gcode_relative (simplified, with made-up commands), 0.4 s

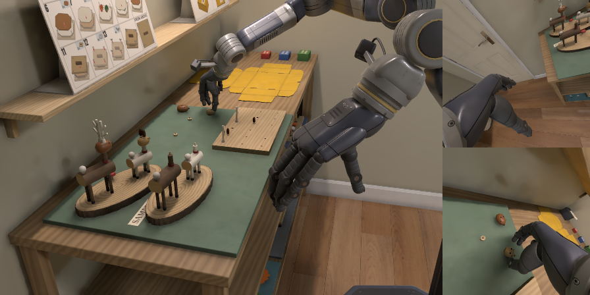R 586 -427 50, 2 -3 -100, 52 -86 3, 37, tips 14 21 124, 24 73 126, 6 72 126, -10 40 66, -22 39 60. L 374 380 234, 0 0 -100, -99 -17 0, 96, tips 15 12 123, 21 -106 124, 4 -106 125, -13 -107 122, -28 -104 102. Base. Camera 475 897 565, 5 -89 -45, -100 -4 -3

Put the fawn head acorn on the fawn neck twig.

T1 G91 G1 X0.7 Y0.1 Z-18.5 A0.0 B0.0 C0.3 S37.1
